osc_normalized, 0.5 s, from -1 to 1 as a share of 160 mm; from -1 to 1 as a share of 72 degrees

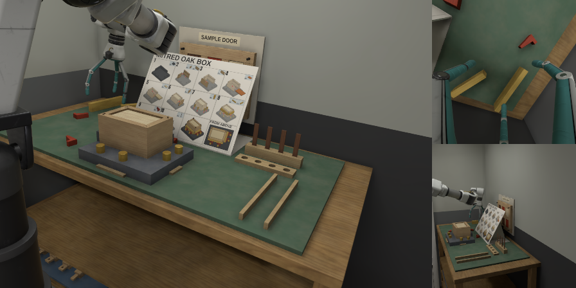R 570 -624 87, 12 12 -98, 98 15 14, 147, tips 0 -80 200, 69 40 200, -69 40 200. Base. Camera -570 143 456, 56 -74 -39, -77 -63 8

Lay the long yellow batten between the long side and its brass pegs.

[0.007, -0.104, -0.041, -0.038, 0.007, -0.025, -1.00, 0.000, -0.069, -0.004, 0.062, 0.036, -0.003, -0.058, 0.037, -0.006, 0.000, 0.000, 0.000]
